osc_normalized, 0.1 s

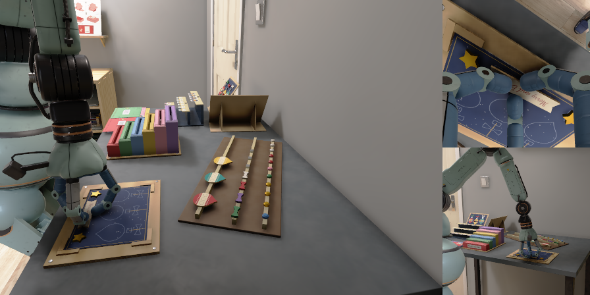R 189 -398 10, 0 -16 -99, -1 99 -16, 14, tips 0 -14 131, 13 5 132, -15 7 132. Base. Camera 349 -848 336, 18 90 -40, 98 -19 2

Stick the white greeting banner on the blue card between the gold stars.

[0.004, -0.002, -0.011, 0.059, 0.002, -0.001, 0.99, 0.000, 0.000, 0.000, 0.000, 0.000, 0.000, 0.000, 0.000, 0.000, 0.000, 0.000, 0.000]
